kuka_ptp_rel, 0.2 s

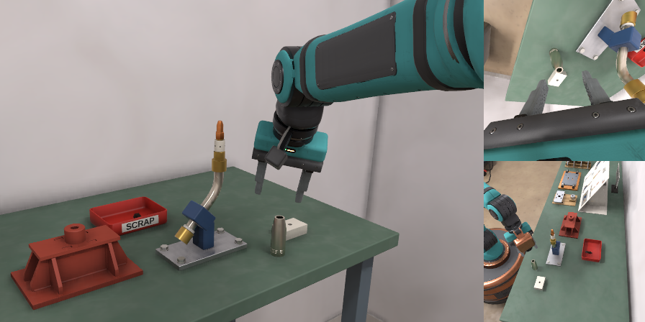R joints 20 -18 121 -1 53 23, 531 -170 934, 38 -15 -91, 64 75 15, 59. Camera -84 340 1222, 78 -55 -29, -56 -82 3

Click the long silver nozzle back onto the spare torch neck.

PTP_REL {A1 0.92, A2 -0.79, A3 2.77, A4 0.77, A5 -4.14, A6 -12.03}
